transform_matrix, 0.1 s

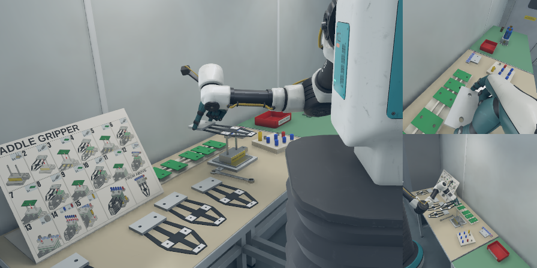R 388 -572 1032, 43 -13 -90, -40 -92 -5, 58, tips 15 -3 124, 15 95 125, 6 45 63, -10 42 56, -22 42 51. Base. Camera 192 570 1394, 17 -93 -33, -99 -15 -7
matrix: 0.814 -0.396 0.425 0.388 -0.378 -0.916 -0.130 -0.572 0.441 -0.055 -0.896 1.032; gripper: 0.058; thumb: 0.015 -0.003 0.124; index: 0.015 0.095 0.125; middle: 0.006 0.045 0.063; ring: -0.010 0.042 0.056; little: -0.022 0.042 0.051
base: 0.000 0.000 0.000

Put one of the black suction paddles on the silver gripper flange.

matrix: 0.814 -0.397 0.425 0.388 -0.378 -0.916 -0.131 -0.572 0.442 -0.054 -0.895 1.033; gripper: 0.043; thumb: 0.016 0.029 0.124; index: 0.017 0.065 0.125; little: -0.021 0.042 0.051
base: -0.003 -0.018 -0.089
